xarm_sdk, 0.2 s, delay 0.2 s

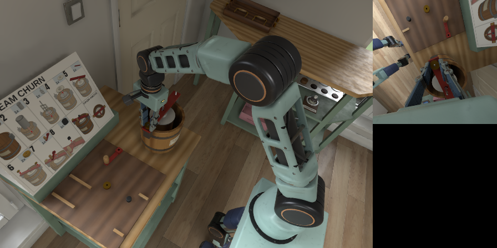R 525 -92 1025, 0 0 -100, 99 -12 0, 26. Base. Camera 239 382 1749, 19 -59 -78, -86 -48 16
arm.set_servo_cartesian([525.3, -91.9, 1025.2, -180.0, -0.1, 83.1])
arm.set_gripper_position(161)
base.move(0.0, 0.0, 0.0)

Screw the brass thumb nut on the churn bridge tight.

arm.set_servo_cartesian([525.4, -91.9, 1026.2, -180.0, -0.1, 52.2])
arm.set_gripper_position(102)
base.move(-0.1, -0.2, 0.0)
